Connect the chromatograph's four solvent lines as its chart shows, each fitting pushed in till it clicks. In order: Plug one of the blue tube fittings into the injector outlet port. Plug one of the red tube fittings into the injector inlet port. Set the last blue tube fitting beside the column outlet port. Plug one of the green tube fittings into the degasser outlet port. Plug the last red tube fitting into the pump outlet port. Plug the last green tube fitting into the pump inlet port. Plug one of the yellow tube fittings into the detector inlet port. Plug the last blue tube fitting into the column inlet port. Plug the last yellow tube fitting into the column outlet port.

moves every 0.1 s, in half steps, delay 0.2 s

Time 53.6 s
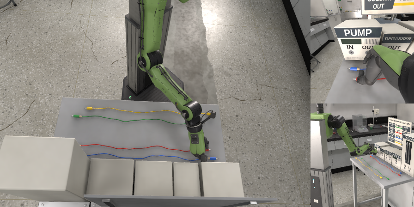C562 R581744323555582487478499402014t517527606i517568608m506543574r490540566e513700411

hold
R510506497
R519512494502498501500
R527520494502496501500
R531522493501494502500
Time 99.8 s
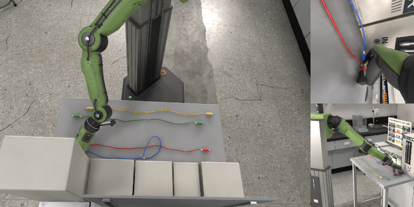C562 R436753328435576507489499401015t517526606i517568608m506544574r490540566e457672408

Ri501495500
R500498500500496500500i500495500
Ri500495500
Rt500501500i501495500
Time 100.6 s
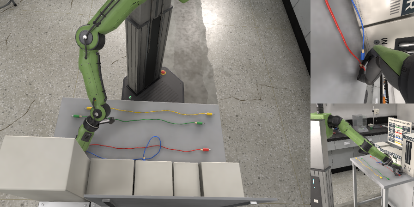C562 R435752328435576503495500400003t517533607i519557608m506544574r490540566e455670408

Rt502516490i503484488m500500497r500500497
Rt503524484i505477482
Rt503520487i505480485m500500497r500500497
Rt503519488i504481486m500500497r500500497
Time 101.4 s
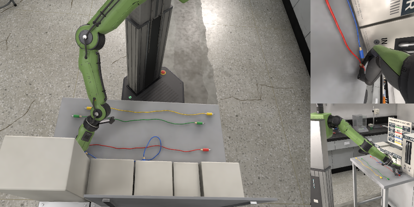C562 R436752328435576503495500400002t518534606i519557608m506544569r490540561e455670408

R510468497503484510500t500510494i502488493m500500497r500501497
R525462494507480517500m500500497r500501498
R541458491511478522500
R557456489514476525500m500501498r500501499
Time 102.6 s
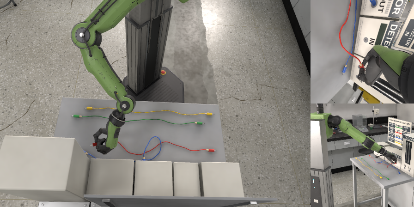C562 R463730323415549481536529411002t518534606i518557608m506545563r490542556e453663404

R574490496519472515500t500510494i502488492
R574494494519470515500
R574498494519470515500
R574500496519472513500t502512493i495489492
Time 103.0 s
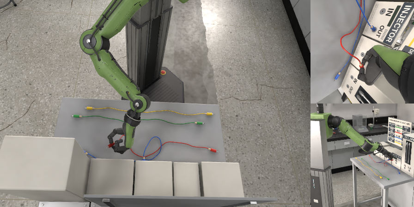C562 R481727321415542468550547428000t517535605i526555608m506545563r490543556e462674404

R574502496521472513500t504514492i495488491
R574504494521470514500t505513493i497486490
R572508495521470514500t504509495i501488492r500500499
R570510495521470513500t504512493i503485490
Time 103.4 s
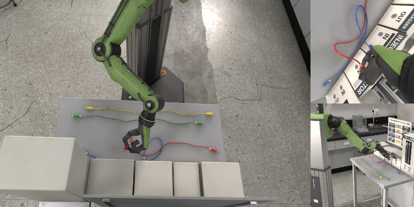C562 R494728320418540458557560444001t515535606i519558608m506545563r490543556e470681404

R569514493521472513500t503515491i504484489
R567518494520472511500t502518489i503482487
R567524492520470511500t502520487i504480486r500500501
R562532491520470511500t502523485i505479484
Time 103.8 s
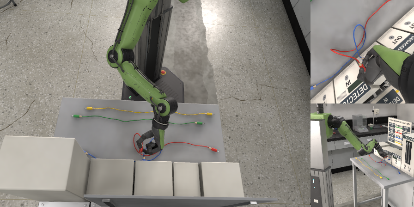C562 R509730318424539448561572467002t519534607i519557608m506545563r490543555e483688404

R560536492519472509500t502524484i505478483
R552534492517476507500t502524483
R544530493514480506500
R532524494512486505500
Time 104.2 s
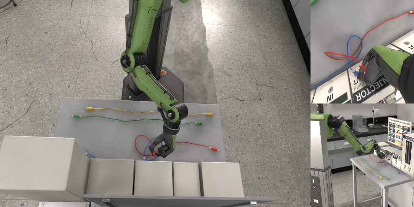C562 R522737316433542439559580490002t519534607i519557608m506545563r490543556e496693403

R522518497507490504500t502522485i505480485
R515510500504494501500t500518488i504483489r500500499
R508504500502496499500t500514491i503487492m500501498r500501498
Rt499511493i502490494m500501499r500501499
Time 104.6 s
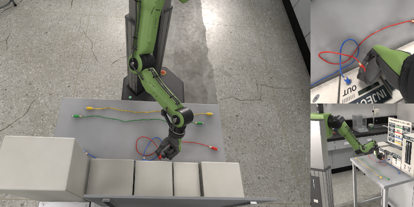C562 R528741315438544436557582502001t520534607i519556607m506545563r490543556e504693402

hold
Rr500500501
R500500500
hold
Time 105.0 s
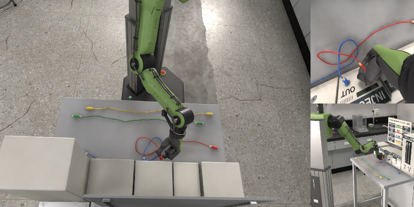C562 R529742315438545435557582503002t519534607i519557608m506546561r490544555e505693402

hold
hold
Rt499510494m500499501r500499500
hold
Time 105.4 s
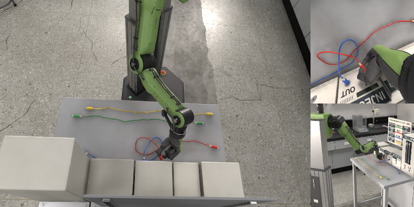C562 R529742315438545435557582503002t519534607i519557608m506546561r490544555e505693402

hold
hold
hold
hold
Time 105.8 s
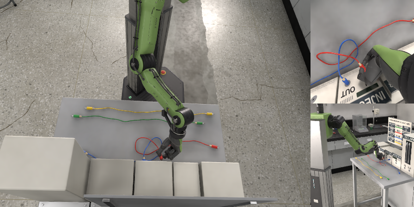C562 R529742315438545435557582503002t519534606i519557608m506545562r490543555e505693402

R501500502
R500500513
R499500525500498500500
R500496535498500499500
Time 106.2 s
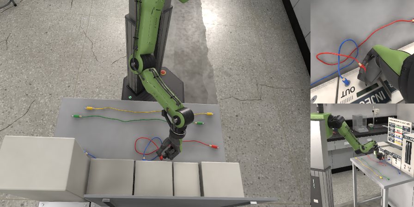C562 R529742315438545435557582503002t518534606i519557608m506545562r490543555e505693402

R501492537496502493500
R505486530490506486500
R507482523486510481500
R509480514482512476500
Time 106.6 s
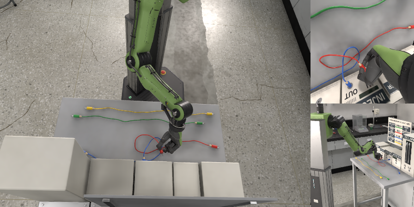C562 R529741322440545434559580500002t518534606i519557608m506545562r490543555e501696406

R509482510482514474500
R509490508483512472500
R507498508485512471500
R504504507486510469500
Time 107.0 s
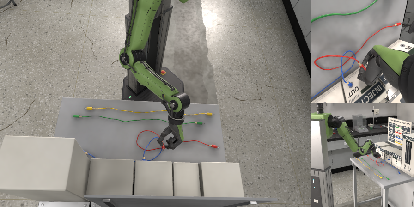C562 R531737325442548434574566484002t518534606i519557608m506545562r490543555e493696411

R504506505486510469500
R502512506488508468500
R499514504490508467500
R497518505492508467500
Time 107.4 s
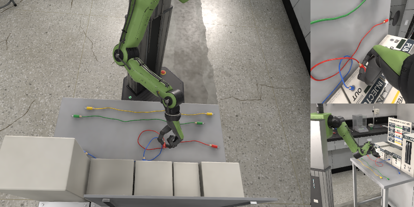C562 R532738326448553433583548473002t518534606i519557608m506545562r490543555e487696414

R495522504493506464500
R493528504496506466500
R491530505498506467500t500512493i503488493
R491532505499504471500t499510493i502489493
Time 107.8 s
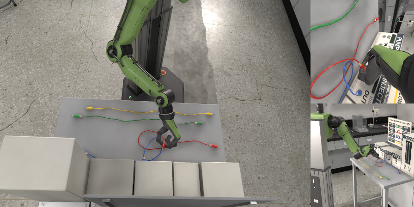C562 R532743327458561433591525467002t518534606i519557608m506545562r490543555e480694417

R491532505501502475500
R491526505500502479500t500510494
R493520504500500485500
R495514504499500490500
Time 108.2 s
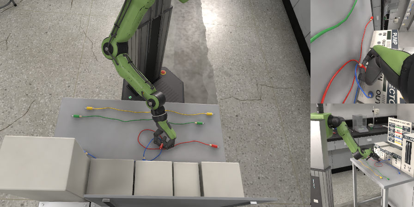C562 R531749328469568434593506464002t517534606i518557608m506545562r490543555e475693419

R498508501500500494500
R498504501t503512494i503487493
Rt503514493i503485491
Rt503517491i504482489
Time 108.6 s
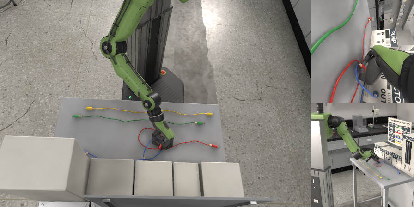C562 R530752329474570434593500464001t516535606i518557608m506545562r490543555e474693420

Rt503520489i504480487
Rt504522486i505478484
Rt505524484i506476481
Rt505525483i506475480
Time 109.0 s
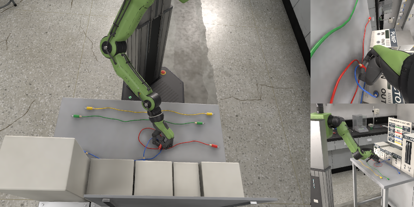C562 R530752329474570434593500464001t516535606i519557609m506545562r490543555e474693420

Rt505523485i505477482m500500501r500500501
Rt504513494i503488490m500499505r500499504
Rt502498499i500504497m500499509r500500507
Rt502491502i499511499m500500507r500498509
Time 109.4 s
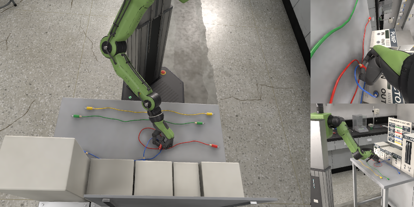C562 R530752329474570434593500464000t516535606i518557609m506545564r490543557e474693420

Rt501489502i499511500m500500505r500498507
Ri498510501
Rt499498499i499503500m500499503
Rt500501499
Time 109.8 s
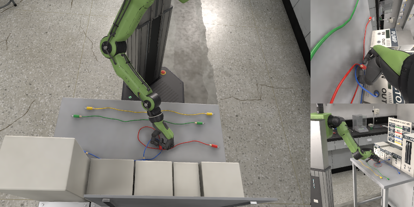C562 R529752329474570434593500464014t518526607i517567607m506544571r490541566e474693420

Ri500498500m500500502
hold
hold
R502500501499498504500
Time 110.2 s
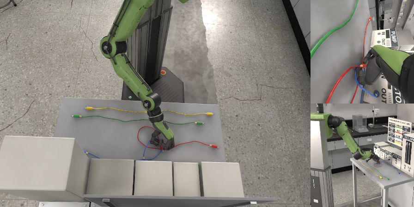C562 R530752329474570434593500464014t517526606i517568608m506543574r490540566e474693420

R502500501496494507500
R502498501495490510500
R501498502493490512500
R502498501494490514500
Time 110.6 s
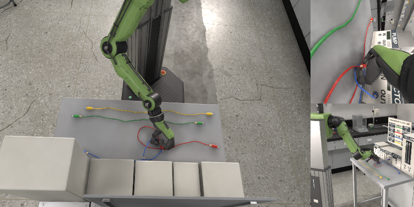C562 R530752329474568432594503466014t518526606i517568608m506543574r490540566e474693420

R502498501493490512500
R502498501495492510500
R501500502496494507500
R501500502
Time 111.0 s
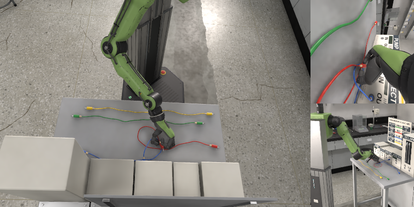C562 R530751329473563427596510473014t518526606i517568608m506543574r490540566e474693421

hold
R501500502500500500500
hold
hold
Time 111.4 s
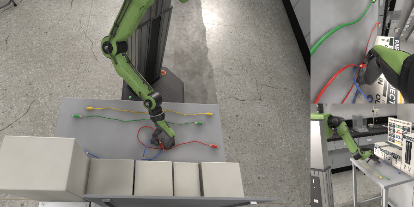C562 R530751329473561426596512475014t518526606i517568608m506543574r490540566e474693421

Rt500504500i501495500
hold
Ri501495500
Rt500502500i500495500
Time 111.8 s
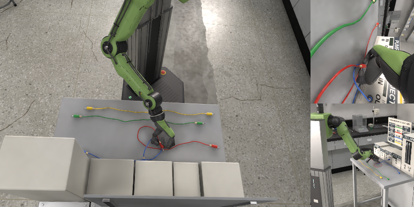C562 R530751329473561426596512475011t518528606i518565608m506543574r490540566e474693421

Rt500502500i500495500
Rt500502500i500495500
Rt500503500i501495500
Rt501509496i502491495m500500499r500500499
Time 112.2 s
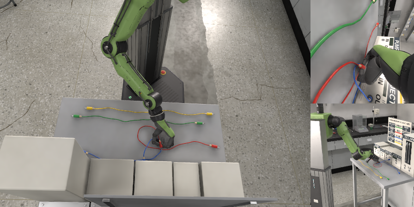C562 R530751329473561426596512475005t517531607i518560608m506543574r490540566e474693421

Rt502519489i504483488m500500497r500500497
Rt503526483i505477482
Rt503524485m500500497r500500497
Rm500500497r500500497
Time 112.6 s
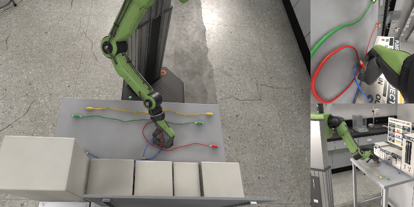C562 R530751329473561426596512475000t518535605i519557607m507544572r490540564e474693421

Rm500500497
Rm500500497r500500497
hold
Rt502512493i503487492r500500499
R500500500t500499500i500499500m500500501r500500502
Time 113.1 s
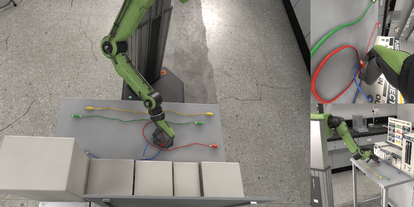C562 R530751329473561426596512475000t517536605i519557608m507544568r490540560e474693421

R500502500t500498500i500501500m500500502r500500502
Rt500498500i500503500
hold
hold
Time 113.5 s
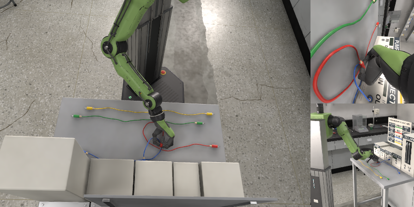C562 R530751329473561426596512475001t517535606i518559609m507544568r490540561e474693421

R501500502
R501500504
R500500508
R501502510502500499500
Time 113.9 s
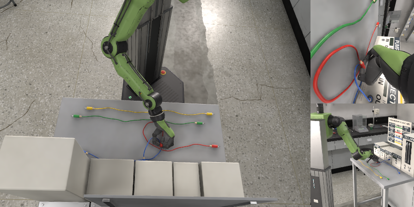C562 R530751329473561426596512475004t517533605i518561608m507544569r490540561e474693421

R501502510
R502500508
R501500504
hold
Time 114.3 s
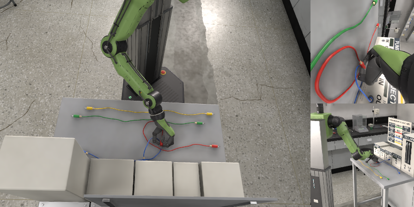C562 R530752331473562426596512475004t517533605i518561608m507544569r490540561e474694422

hold
hold
Rt500504501i500495500m500500505r500500505
hold
Rt500499500i500499499
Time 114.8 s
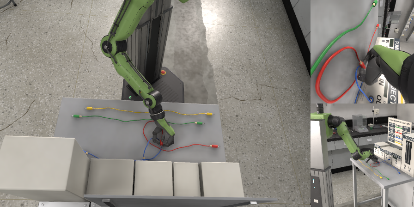C562 R531752331473562427596512475004t517533605i518560608m507544569r490540561e474694422

Rt502509495i502491494m499500500r500500499
Rt503518488i504483487m500500497r500500497
Rt503525484i505478484
Rt503523486m500500497r500500497
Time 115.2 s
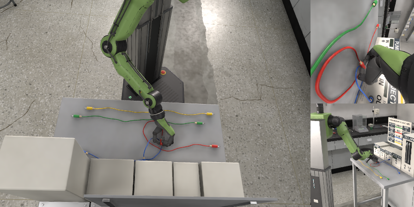C562 R531752331473562427596512475001t518535605i518558608m506543573r490540565e474694422

Ri505478484m500500497r500500497
Rm500500497
Rt504522486m500500497r500500497
hold
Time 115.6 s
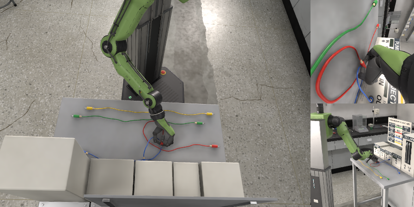C562 R531752331473562426596512475000t517537604i519558607m506544569r490540561e474694422

R501492502m500500497r500501497
R501482502
R504472501m500500497r500501498
R509468503501504498500
R521468508502504493500
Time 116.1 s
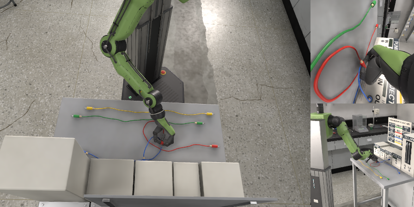C562 R531750331473562426596512475000t517538604i519558607m506544565r490541558e473693422

R538474514503504491500m500501499r500501499
R551486522505504490500
R559502528509506489500
R559520530511506488500
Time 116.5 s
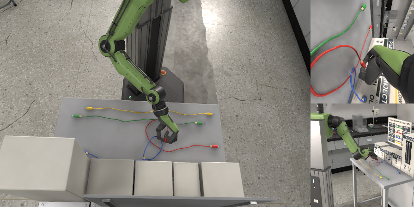C562 R535744333474564428596509473000t517538604i519558607m506544563r490542556e473693422

R557530530511504488500
R549532529510502491500
R539528524508502491500
R529520518506502494500
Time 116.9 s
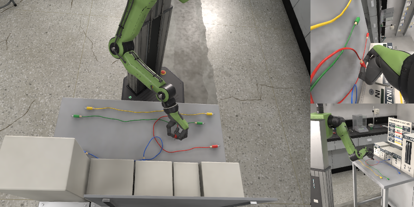C562 R547747339477571434595503470000t517538604i519558607m506545563r490543556e483699426

R519514513
R511508507502500499500
R506504505
hold
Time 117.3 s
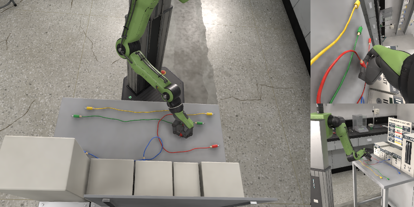C562 R554752343479575437595500469000t517538604i519558607m506545563r490543556e489702430

hold
hold
Rt502512494i502487493
Rt501500500i500499500
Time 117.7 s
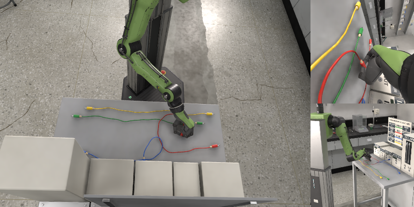C562 R554752343479575437595501469000t517538604i519558607m506545563r490543556e489703430

Rt500498500i498501500
Rt501497500i496503500
R499502498500500500500t500497500i499503499
Rt500492501i499507499m500499503r500499502
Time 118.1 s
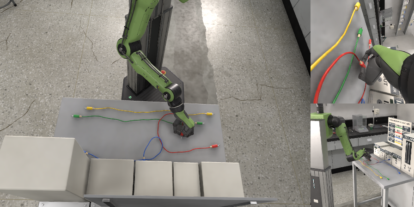C562 R554752344479575437595500469001t517536605i520559608m506545563r490543556e489703430

R500500500t500491503i498508500m500500506r500499505
Rt500494501m500498507r500498508
Ri499502500m500500506
Rm500500505r500499505
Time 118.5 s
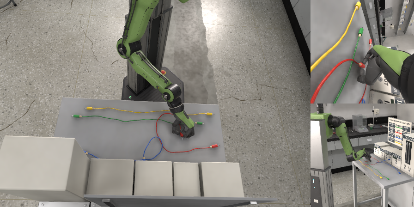C562 R554753343479575438595500469012t517528606i518566607m506544566r490542558e489703430

Ri500499500
Rm500500502
Rm500500501
hold
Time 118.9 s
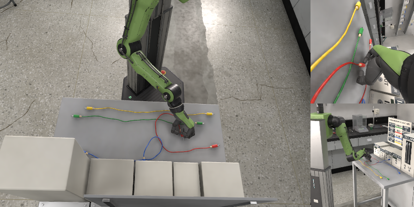C562 R554753343479575438595500469015t517526606i517568607m506543573r490540565e489703430

hold
R501484504
R500468506
R500466508
R500472508
